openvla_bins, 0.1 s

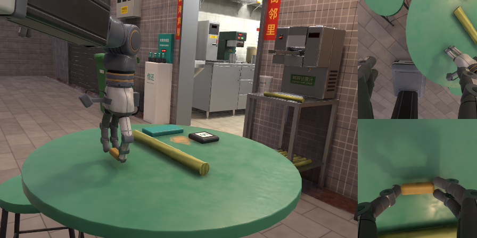R -142 71 670, -9 97 23, -54 -25 80, 51, tips 0 -35 145, 12 34 146, -12 34 147. L -291 -202 687, -6 97 22, 98 10 -14, 126, tips 0 75 145, 12 -74 147, -12 -74 147. Camera 983, 6 -97 -22

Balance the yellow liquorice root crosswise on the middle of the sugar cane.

131 122 128 127 142 131 73 128 128 128 128 128 128 128 128 128 128 128 128 128 128 128 255 128 128 128 128 128 128 128 128 128
